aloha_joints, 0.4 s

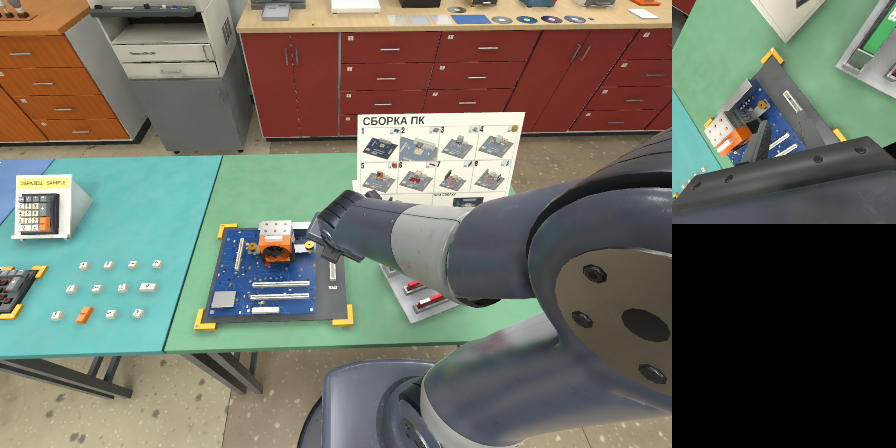R joints -31 8 122 -17 28 69, 375 156 153, 42 9 -90, -34 -91 -25, 40. Torso joints 510. Base. Head 0 52. Camera 15 154 688, 62 0 -79, 0 -100 0
[-0.548, 0.131, 2.123, -0.304, 0.483, 1.197, 0.36, 0.510, 0.000, 0.000, 0.000, -0.002, 0.907]

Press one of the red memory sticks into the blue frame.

[-0.200, 0.063, 2.225, 0.076, 0.508, 0.824, 0.18, 0.510, 0.000, 0.000, 0.000, -0.003, 0.907]
